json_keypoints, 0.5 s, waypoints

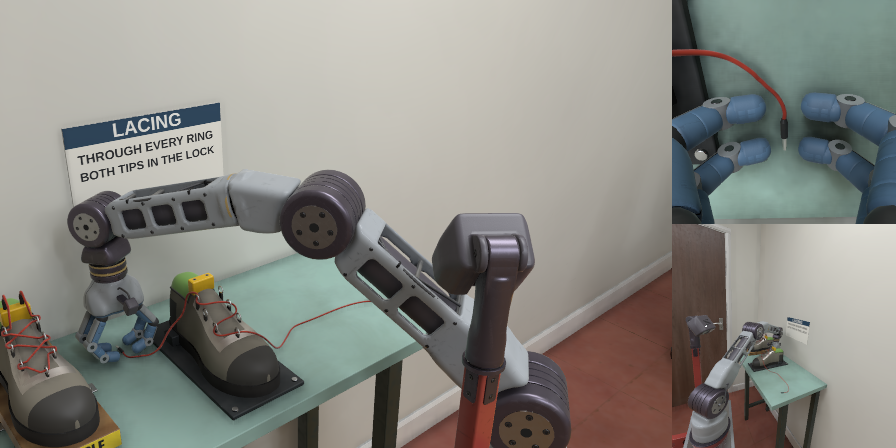R 815 468 2, -7 -1 -100, -13 99 0, 23, tips 18 -19 131, 18 20 131, -18 18 131, -18 -18 131. Base. Camera -189 696 697, 76 -51 -41, -55 -84 2
{"arm": {"points": [824.0, 469.5, 121.3, 818.1, 447.2, 1.6, 812.5, 489.6, 1.6], "thumb": [18.2, -19.3, 130.6], "index": [18.4, 19.5, 130.6], "middle": [-18.4, 18.3, 130.8], "ring": [-18.4, -18.3, 130.7]}, "base": [0.0, 0.0, 0.000]}

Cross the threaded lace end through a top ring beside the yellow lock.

{"arm": {"points": [784.3, 425.9, 216.0, 792.7, 426.5, 94.6, 793.3, 466.6, 101.7], "thumb": [18.2, -18.9, 130.4], "index": [18.4, 19.0, 130.7], "middle": [-18.4, 18.5, 130.5], "ring": [-18.4, -18.3, 130.9]}, "base": [0.1, 0.0, 0.000]}
